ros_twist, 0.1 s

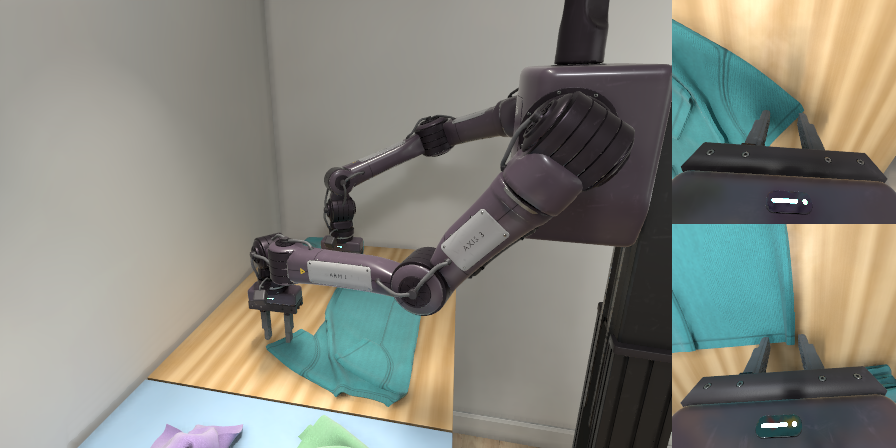R 550 -217 40, -1 0 -100, 100 8 -1, 40. L 599 91 39, 0 0 -100, 100 9 0, 40. Base. Camera 165 847 610, 33 -88 -34, -94 -34 -3

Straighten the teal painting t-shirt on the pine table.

right_twist: {linear: {x: 0.005, y: -0.007, z: -0.045}, angular: {x: 0.01, y: 0.04, z: 0.00}}
right_gripper: {position: 0.040}
left_twist: {linear: {x: 0.005, y: 0.005, z: -0.052}, angular: {x: 0.00, y: 0.00, z: 0.00}}
left_gripper: {position: 0.040}
cmd_vel: {linear: {x: 0.000, y: 0.000}, angular: {z: 0.00}}
